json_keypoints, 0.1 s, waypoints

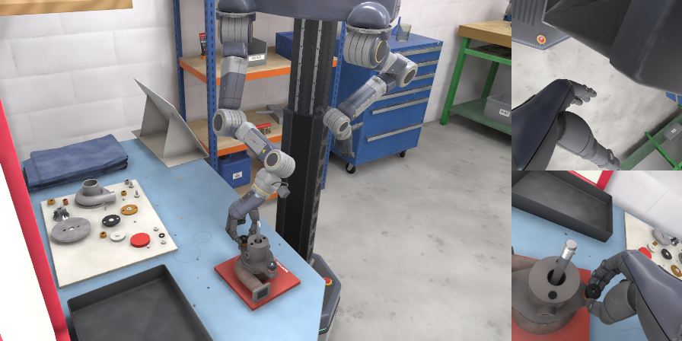R 480 25 101, 11 10 -99, 68 -74 0, 16, tips 14 31 124, 24 64 125, 7 62 124, -10 40 62, -21 40 55. L -148 186 189, -91 39 -14, -2 29 96, 96, tips 15 12 123, 21 -106 124, 4 -106 125, -13 -107 122, -28 -104 102. Base. Camera 1327 423 869, -79 -35 -50, -42 91 3
{"right": {"points": [467.1, 13.2, 219.6, 468.2, 38.7, 100.9, 492.8, 11.8, 101.0], "thumb": [14.4, 31.2, 123.5], "index": [23.6, 63.6, 124.8], "middle": [6.5, 61.8, 124.3], "ring": [-9.6, 40.1, 61.6], "little": [-20.8, 40.0, 55.4]}, "left": {"points": [-38.6, 138.7, 206.0, -149.2, 202.3, 244.8, -146.5, 168.9, 133.7], "thumb": [15.1, 12.0, 123.1], "index": [21.1, -105.7, 124.2], "middle": [4.0, -106.2, 125.3], "ring": [-12.5, -106.9, 121.5], "little": [-28.1, -104.4, 102.2]}, "base": [0.0, 0.0, 0.000]}

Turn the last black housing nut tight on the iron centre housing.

{"right": {"points": [463.8, 23.6, 220.0, 480.1, 36.5, 101.4, 483.3, 15.1, 101.5], "thumb": [17.2, 46.8, 118.7], "index": [22.6, 55.6, 122.8], "middle": [6.3, 55.5, 122.3], "ring": [-9.7, 40.1, 59.5], "little": [-20.7, 40.3, 52.7]}, "left": {"points": [-38.5, 138.1, 206.5, -149.0, 201.9, 244.9, -145.9, 168.6, 133.8]}, "base": [0.2, 0.1, 0.000]}
